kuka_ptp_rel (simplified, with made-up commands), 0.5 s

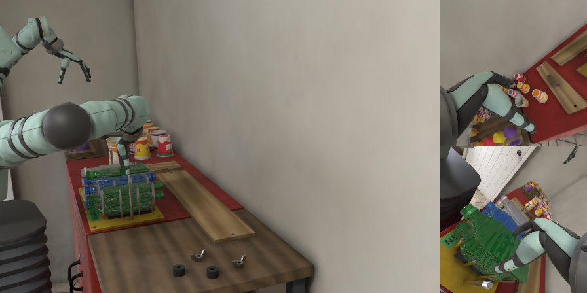R joints 89 98 -73 127 -70 63 124, 384 -220 135, 0 -1 -100, 19 98 -1, 47, tips 13 -2 105, 13 77 105, 6 37 53. L joints 116 92 -56 120 141 -118 98, 398 250 341, 0 0 -100, -100 0 0, 81, tips 13 10 103, 18 -89 104, 3 -90 105. Torso joints 221. Base. Camera -54 -1397 506, 52 82 -25, 84 -54 -2

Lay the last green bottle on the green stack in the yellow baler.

R: PTP_REL {A1 -1.24, A2 -0.32, A3 -0.65, A4 0.85, A5 -1.19, A6 -2.13, A7 1.50}
R: GRIP(31.9)
L: PTP_REL {A1 -0.02, A2 0.08, A3 0.02, A4 0.05, A5 0.01, A6 0.04, A7 -0.04}
